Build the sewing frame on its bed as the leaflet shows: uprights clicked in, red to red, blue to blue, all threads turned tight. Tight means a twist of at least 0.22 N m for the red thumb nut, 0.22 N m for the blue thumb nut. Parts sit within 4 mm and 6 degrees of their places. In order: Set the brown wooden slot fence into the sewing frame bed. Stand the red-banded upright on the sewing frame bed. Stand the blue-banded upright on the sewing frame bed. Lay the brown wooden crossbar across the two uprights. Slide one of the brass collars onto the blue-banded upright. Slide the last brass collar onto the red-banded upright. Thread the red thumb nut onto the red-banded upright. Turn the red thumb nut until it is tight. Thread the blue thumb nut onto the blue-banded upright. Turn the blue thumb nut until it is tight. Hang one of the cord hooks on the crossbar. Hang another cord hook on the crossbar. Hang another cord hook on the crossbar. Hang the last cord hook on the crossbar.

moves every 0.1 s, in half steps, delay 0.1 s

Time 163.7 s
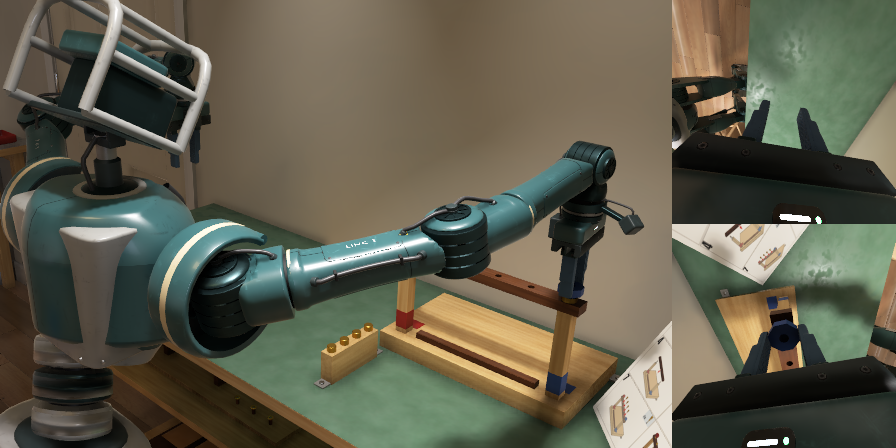C521 R598626514501600500433501426038e539585468 L419605617500600500569500572040e351580604

R502500501503610500500
R502500501501612498500
R502500501501612498500
R502500501501612498500
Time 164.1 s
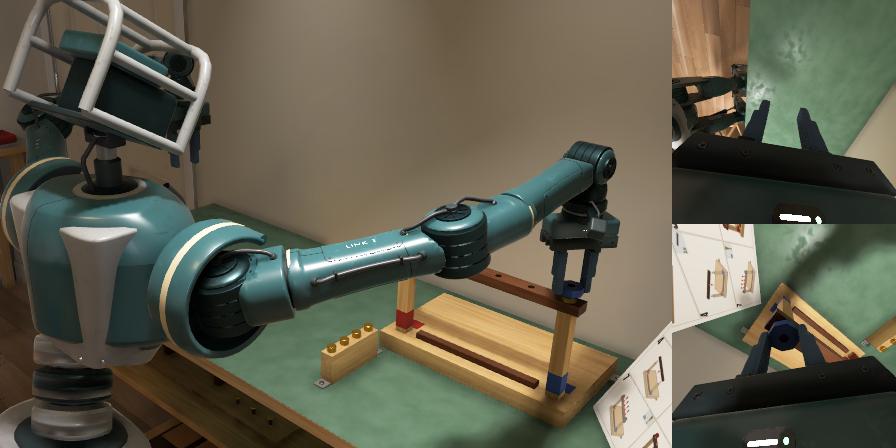C521 R598626514501600499400501494038e539585468 L419605617500600500569500572040e351580604

R502500501501612498500
R502500501501610498500
R502500501501610498500
R502500501501610498500e498490496
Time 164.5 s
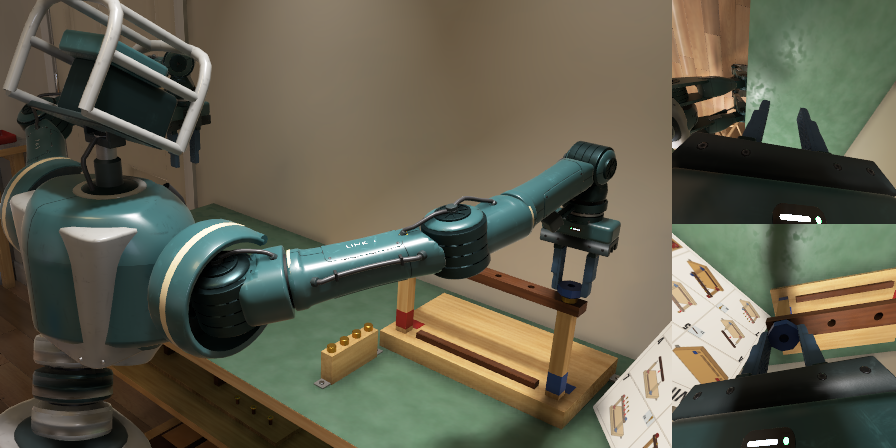C521 R598626514500600500427501569038e539585469 L419605617500600500569500572040e351580604

R502500501501612498500
R502500501501612498500
R502500501501612498500
R502500501501612498500
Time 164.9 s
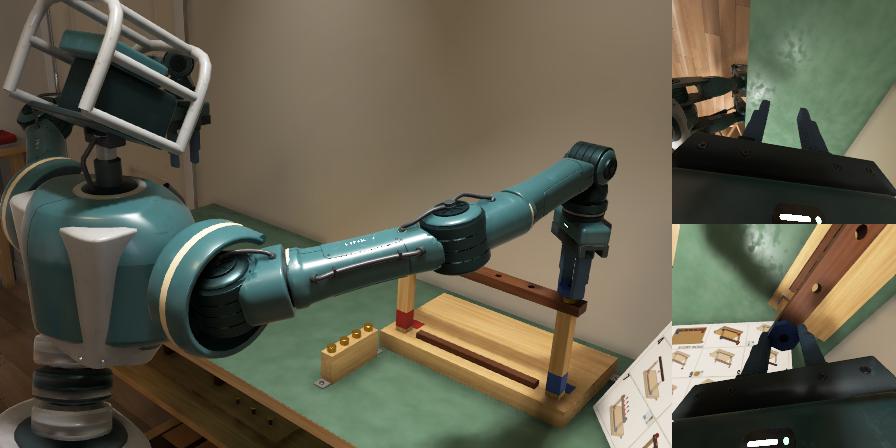C521 R598626514500600500509500600038e539584469 L419605617500600500569500572040e351580604

R502500501500610497500
R502500501500592497500
R502500501500574497500
R502500501500558497500
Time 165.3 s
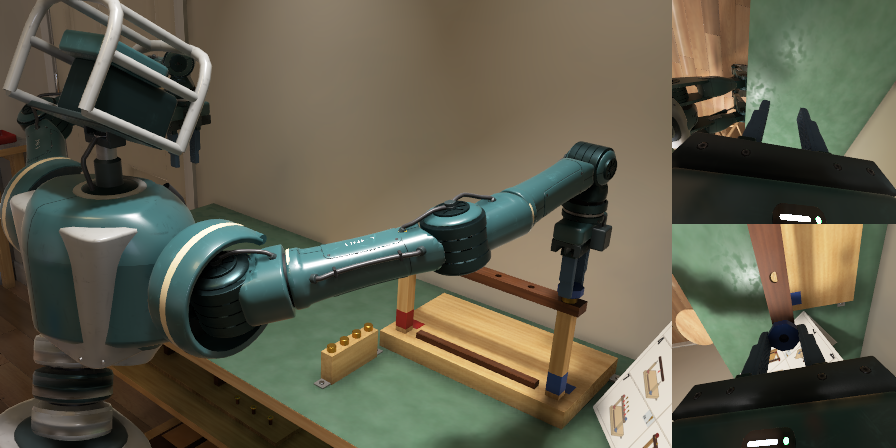C521 R598626514500600500568500574038e539584468 L419605617500600500569500572040e351580604

R502500501500546497500
R502500501500526497500
R502500501500512497500
hold
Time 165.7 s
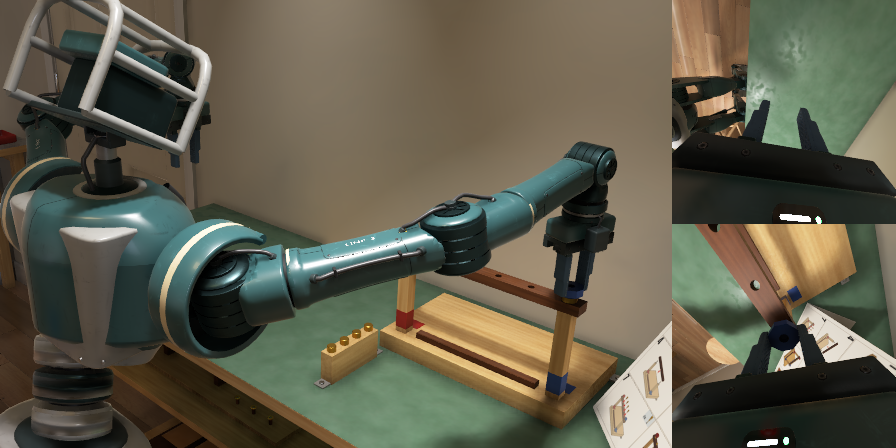C521 R598626514500600500587500550038e539584468 L419605617500600500569500572040e351580604

hold
R502500501500504497514
hold
hold
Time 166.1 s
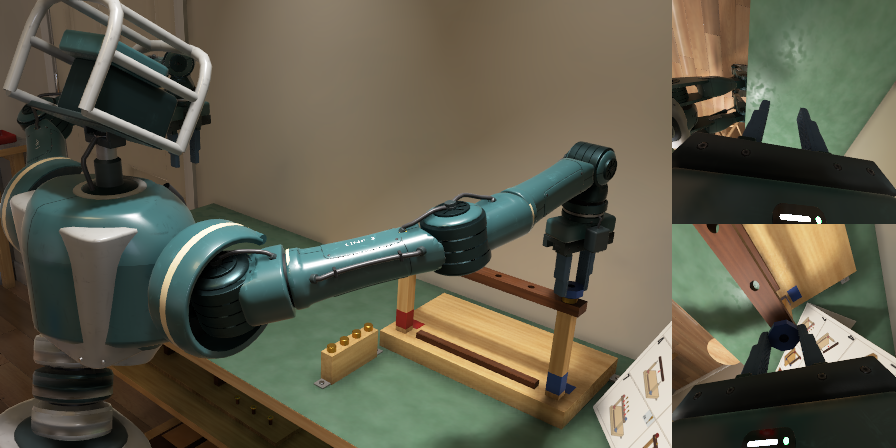C521 R598626514501600500587499549041e539584468 L419605617500600500569500572040e351580604

hold
R498496499500500500500
R493480500500492500500
R481466498500476500500
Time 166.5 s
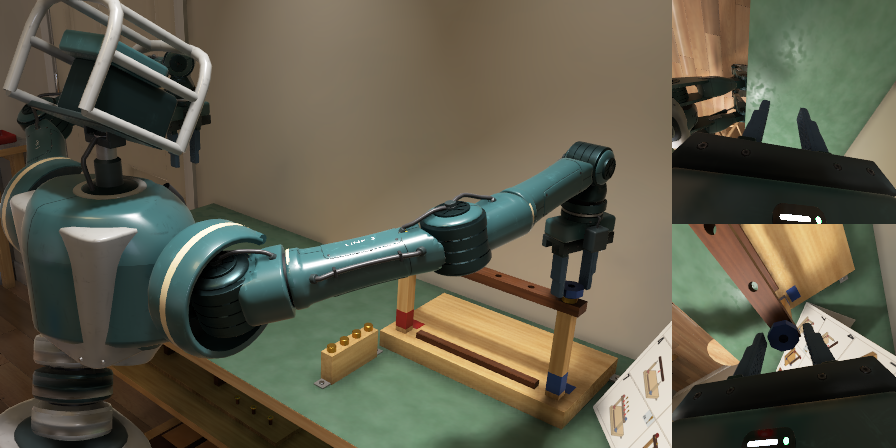C521 R598626514501600500588499548052e539584468 L419605617500600500569500572040e351580604

R456472499500444500500
R430490500500412500500
R417500500499396502500
R412500501499390502500
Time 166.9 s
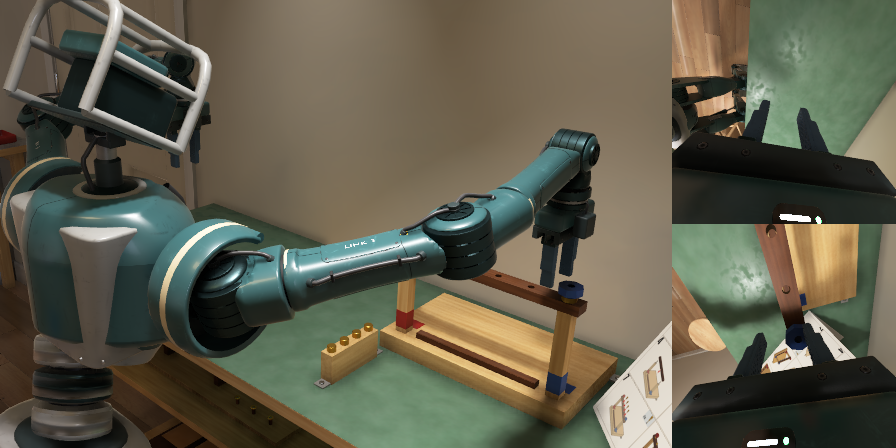C521 R587621514502600500556499583052e539583456 L419605617500600500569500572040e351580604

R410500503499386502500
R412502507499386502500e496502462
R416502515499388502500
R416500522499388502500
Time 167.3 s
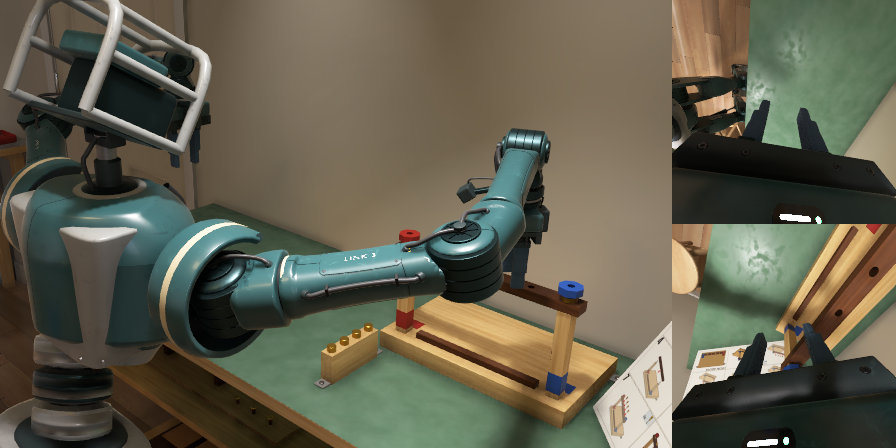C521 R568621515502600500478500597052e538583448 L419605617500600500569500572040e351580604

R418500529499388502500
R421500536499388502500
R422502541499390502500
R422502541499390502500e500488530
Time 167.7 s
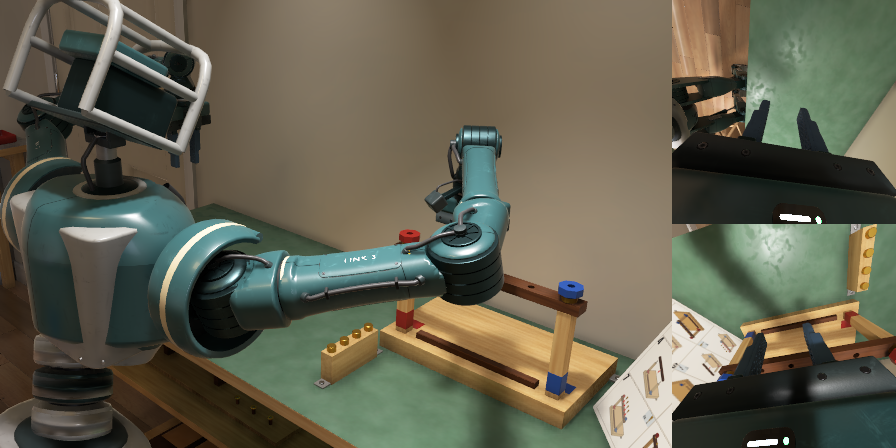C521 R553621521501600501419501558052e539584449 L419605617500600500569500572040e351580604

R422500541499388502500
R424500541499390502500
R428510543499390502500
R432524547499388502500
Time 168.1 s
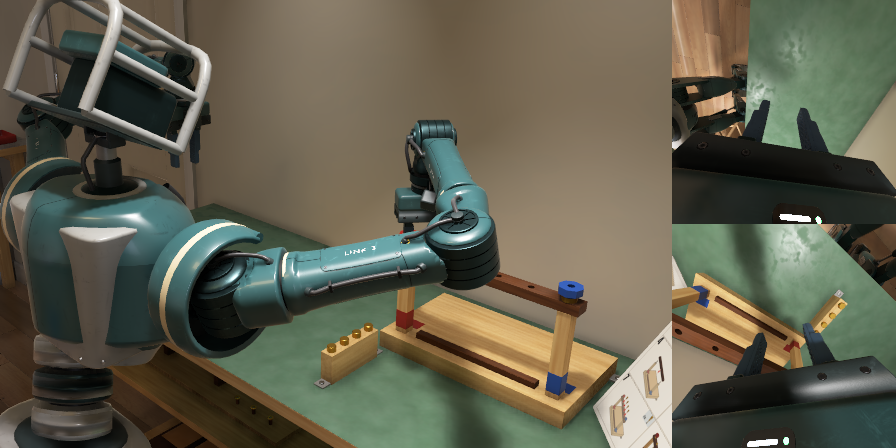C521 R535622531501600500404501472052e539582459 L419605617500600500569500572040e351580604

R442544554500388500500
R450564560500388503500e500522557
R462588564499392502500e498532559
R470602567500394500500e494540568
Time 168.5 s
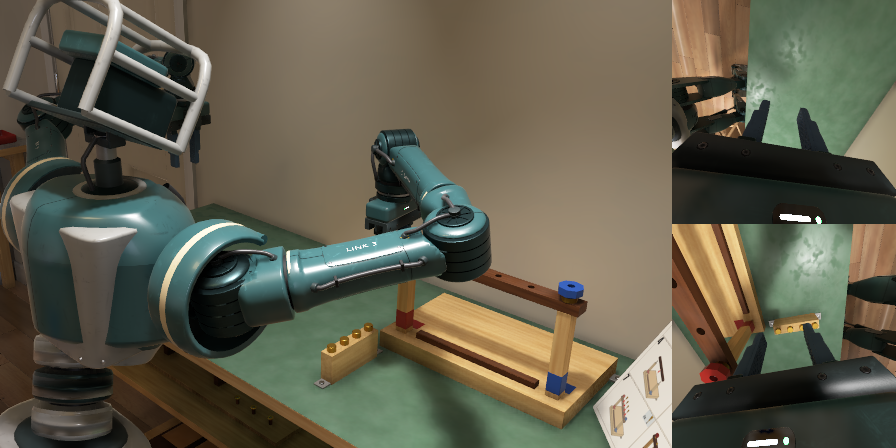C521 R524630541501600500446501416052e539585468 L419605617500600500569500572040e351580604

R474606565502398501500
R477602560502406501500
R486582542500436500500
R494556521500470500500
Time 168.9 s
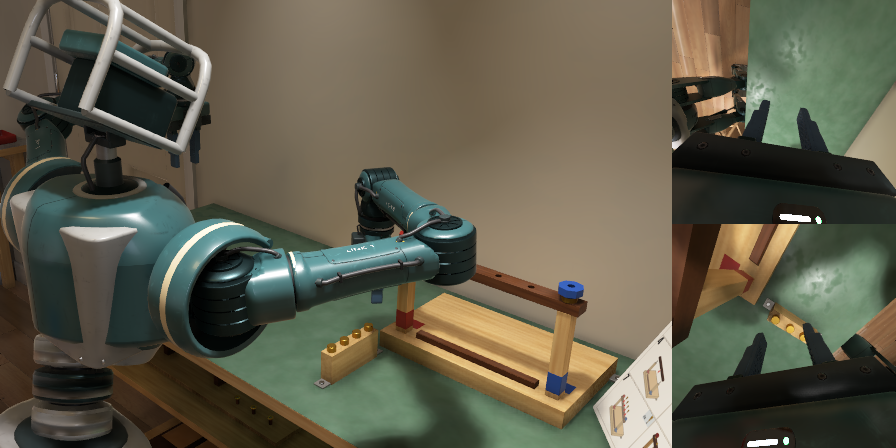C521 R518652555500600500517500402052e537595482 L419605617500600500569500572040e351580604

R500530507
R502510501503498500500
hold
R501500498500500500500
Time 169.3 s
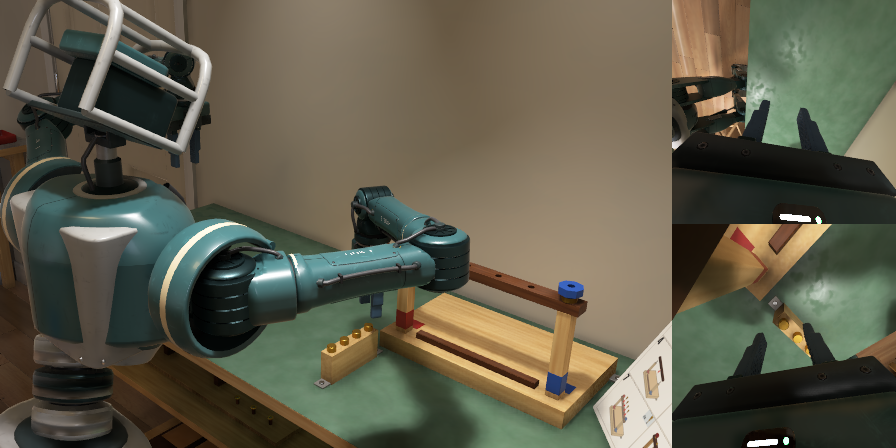C521 R517659557500600501531500405052e537599485 L419605617500600500569500572040e351580604

hold
R500502500500500500479
R499516502
R498532503
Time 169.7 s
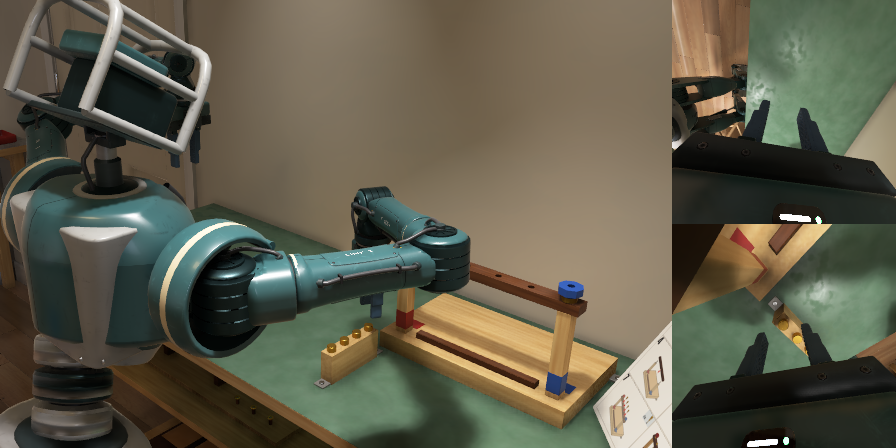C521 R517660557500600501531501405043e537599485 L419605617500600500569500572040e351580604

R498538503497500500500
R499534502
R498528499
R500524500
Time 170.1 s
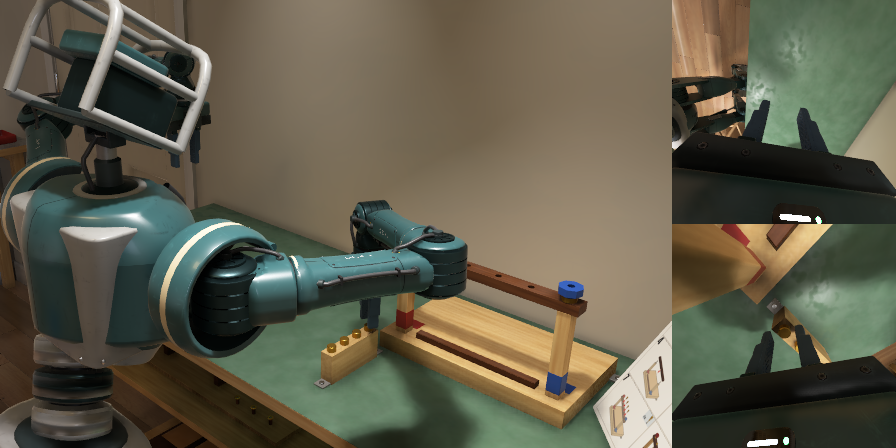C521 R517667558500600499531499405031e536602486 L419605617500600500569500572040e351580604

R500514500
hold
hold
R500500500500500500469
hold
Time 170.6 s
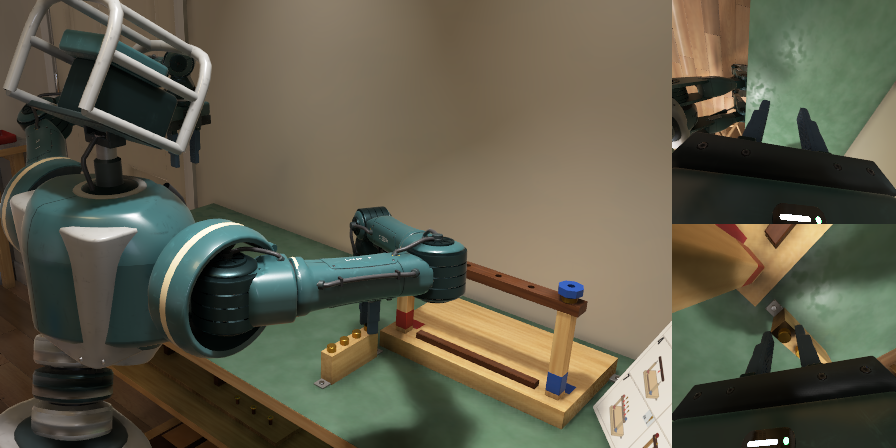C521 R517670558500600499531499405031e536604486 L419605617500600500569500572040e351580604

hold
hold
R500496500
R500474500
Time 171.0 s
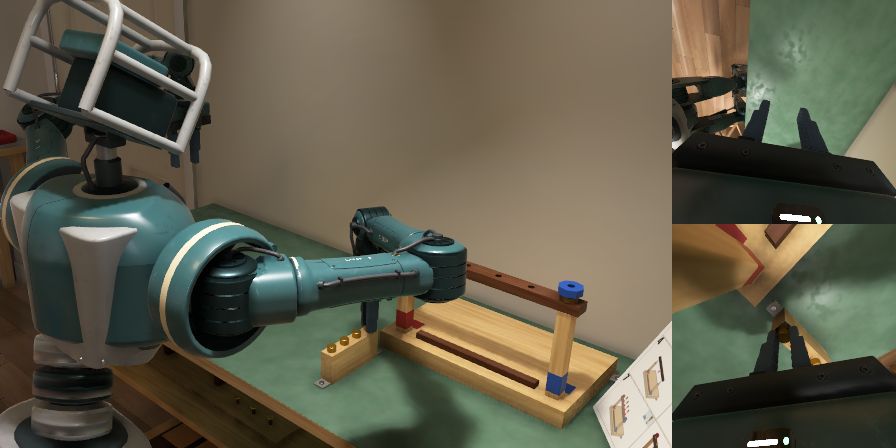C521 R517670558500600499531499405016e536604486 L419605617500600500569500572040e351580604

R500444500500502500500
R504410501500506500500
R510384500500514500500
R520372500500526500500
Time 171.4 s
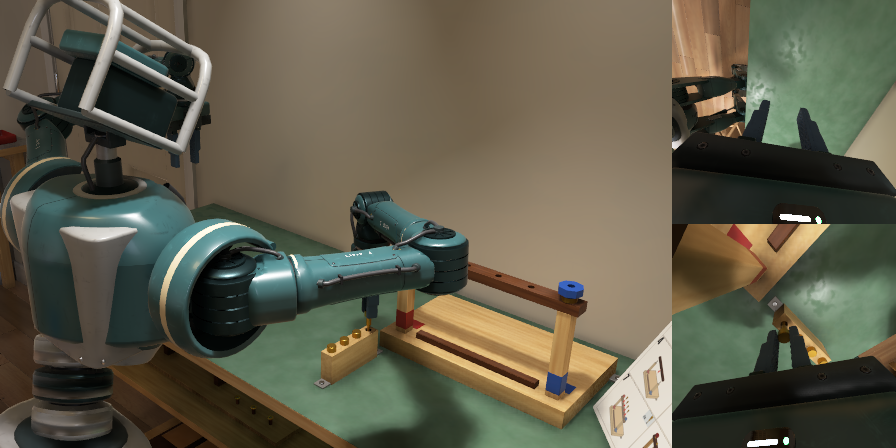C521 R517659558500600499529499404016e536599486 L419605617500600500569500572040e351580604

R528370499500536500500e495436494
R533372500500540500500e490432497
R534370501500544500500e486436502
R546378502498552499500
